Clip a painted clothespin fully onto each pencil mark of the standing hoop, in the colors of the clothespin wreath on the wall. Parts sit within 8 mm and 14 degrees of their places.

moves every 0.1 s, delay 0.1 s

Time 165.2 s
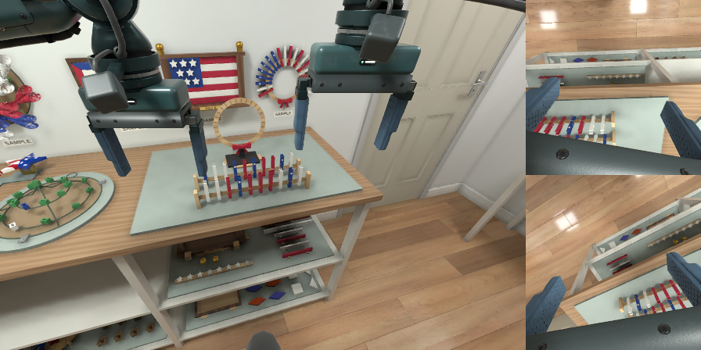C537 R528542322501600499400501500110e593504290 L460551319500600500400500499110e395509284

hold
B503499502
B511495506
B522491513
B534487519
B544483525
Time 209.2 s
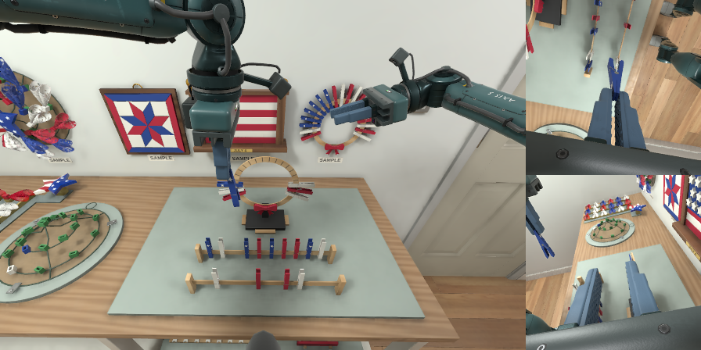C537 R538550367405532500501501600028e605538295 L481557326498600500500500400006e418495289

R481526480500500481500 L487517524500500485500
R480527482500500480500 L487517524500500485500
R480527483500500480500e495481501 L487517524500500485500
R480528484500499481500e491480503 L487517523500500484500
R480528485500499481500 L487517523500500484500
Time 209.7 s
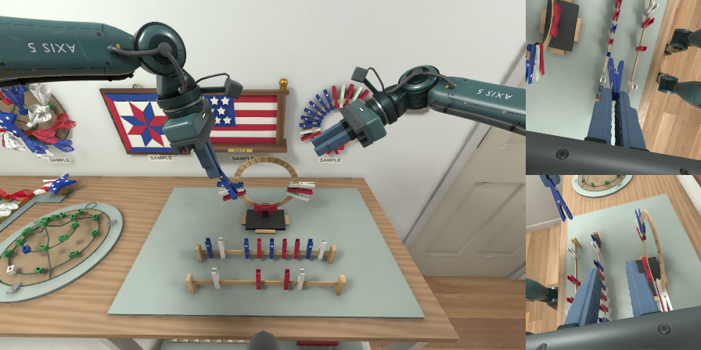C537 R528564356422563500501500600028e608530291 L474566338526596500500501400006e403508290

R481529486499500481500 L487518523500500485500
R481528487499500481500 L487518523500500485500e485525500
R481528488500500481500 L487518523500500485500
R481528488500500481500 L487518523500499485500
R481529489500500481500 L487518523500500484500
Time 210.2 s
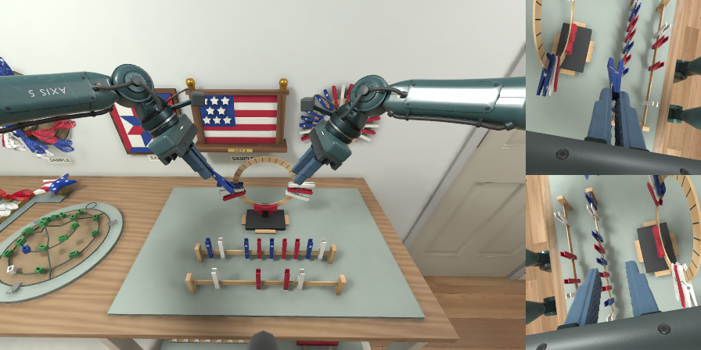C537 R517580349448586500500501600028e598521296 L467576350552585500500500400006e394523290

R481529489500500481500 L487518523500500484500
R482529490500500481500 L488519523500500485500
R482529490500500481500 L488519523500500485500
R483530491500500481500 L488519523500500485500
R484530491500500481500e446497510 L488519523500500485500
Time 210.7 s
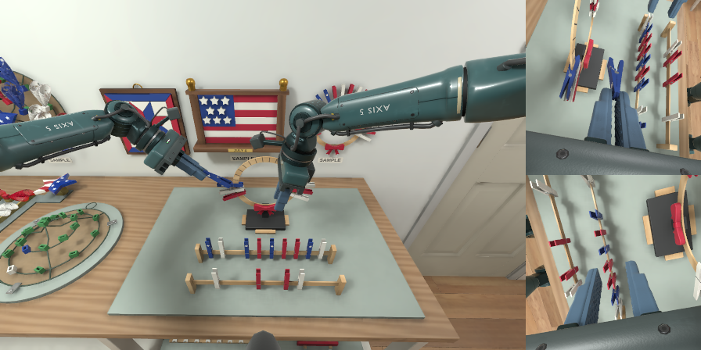C537 R508595344481598500501500600028e577514303 L460586363574567500500500400006e392539293

R485530492500500481500 L490519524500499485500
R485530492500500481500 L491519524500499485500
R488529493499500485500e462522508 L494516522500500486500
R491526496500500491500e477524507 L499513519500500489500
R494524497500501494500e486522505 L503510517500500491500
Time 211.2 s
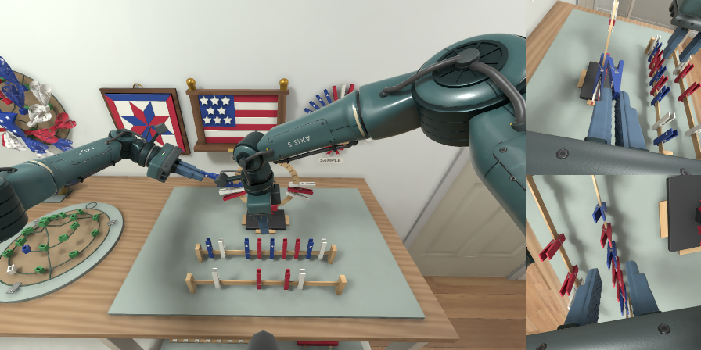C537 R501611340513599499501501600028e551518307 L455595374589545500499500400006e403555300

R496516498e490514503 L503507510500499494500
R498506499500500499500e497505501 L501503504500499497500
Re501500500
L500499500
hold
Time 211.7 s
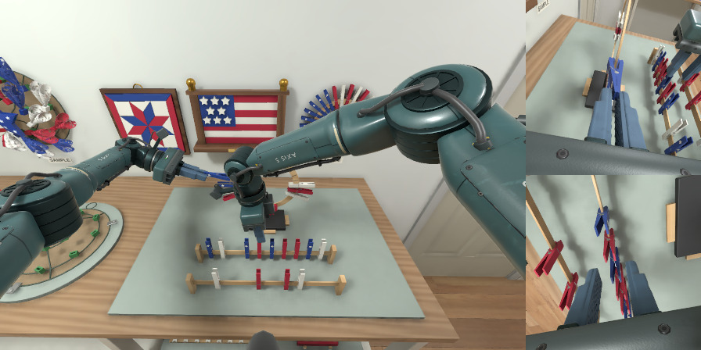C537 R500616340517599499501500600028e547525309 L456598378592538500500500400006e417560305

hold
hold
hold
R501505499 L503502499
R501510499500500499500 L507503498
R501512498 L512504498
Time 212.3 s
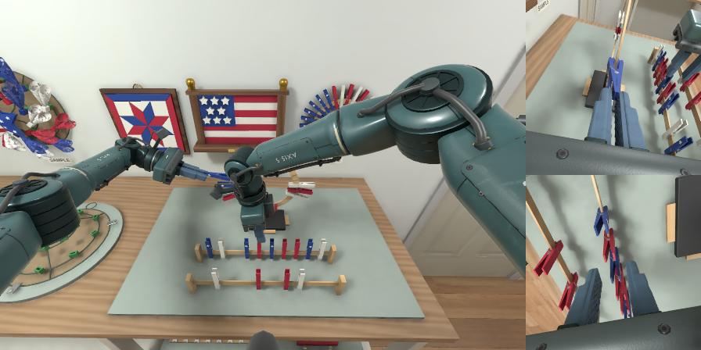C537 R500617339517599499501500600028e547525309 L457598378592538500500501400006e415560305

R501511499e503512503 L515503500
R501510500e505512503 L517504500
R501509500e503512503 L517504500
R500506500 L512503500
R499504500 L506501500
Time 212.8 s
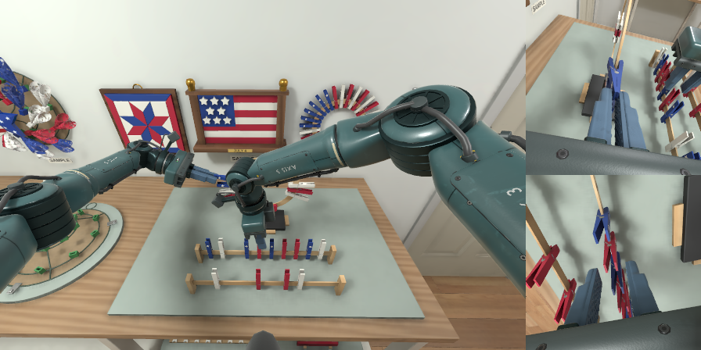C537 R500623339518598499501501600028e547531310 L464600377592538500500500400006e414561304

L502500500
hold
R500500500500500500472 L501500500500500500522
hold
hold
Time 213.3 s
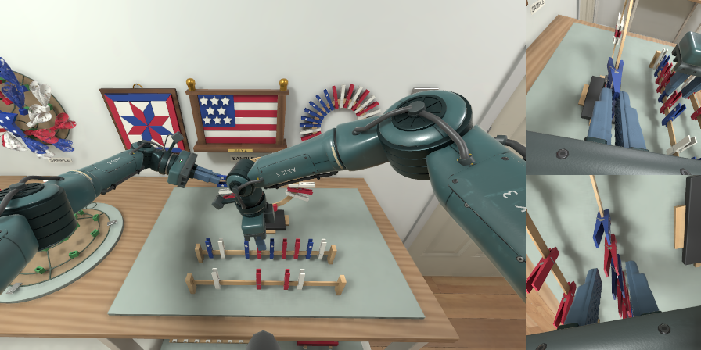C537 R500624339518598499501501600026e547531310 L466600377592538500500500400007e415561304

hold
hold
hold
R500497500 L497500500
R500481500500500501500 L485498497500500503500
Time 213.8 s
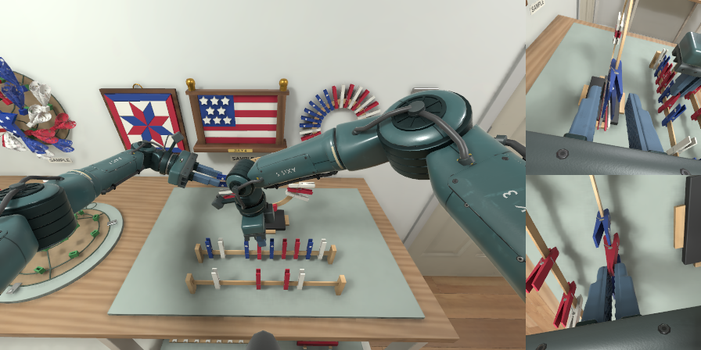C537 R500624339518598499501500600006e547531310 L466600377592538500500500400028e415561304

R501464500500500502500 L474496493500500506500
R504460501500500508500 L479498485500500511500
R507466503500500514500 L492503477500500515500
R514472507500500517500 L504506473500500517500e466476484
R520476509500500518500 L511507473500501517500e478473488
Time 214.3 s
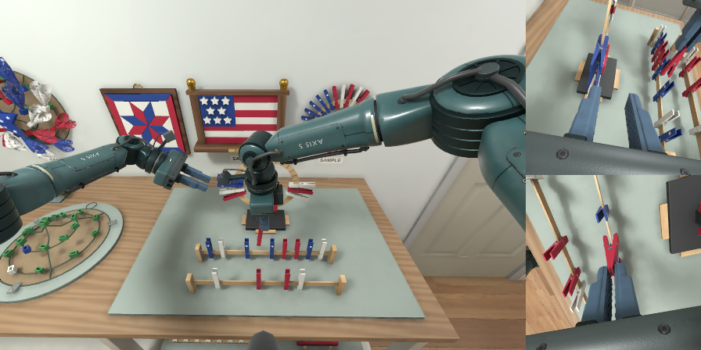C537 R502607340503600500501500600006e558523309 L459600370584554501500500400028e401555299

R525481511500500518500 L516507475500501517500e489475495
R528486514501500518500 L519507477500500518500
R530492515501500518500 L521507479500500518500
R530494516500500518500 L523506480500501518500
R529497516500500518500e539520485 L524507481500501518500
